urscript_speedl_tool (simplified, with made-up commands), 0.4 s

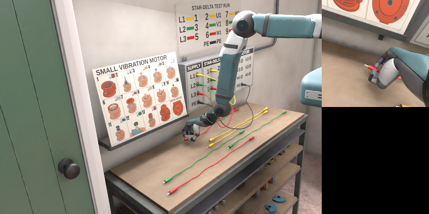R 76 576 1137, -42 89 -16, -52 -9 85, 1, tips 19 34 106, 19 55 108, 7 45 63. Camera 1472, -3 33 94, 100 9 0

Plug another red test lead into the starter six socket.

speedl(in_tool([-0.057, -0.216, -0.077, 0.07, 0.03, 0.06]), a=5)
rq_move(254)
set_thumb([0.001, 0.015, -0.010])
set_index([0.002, -0.014, -0.009])
set_middle([0.000, 0.000, 0.000])
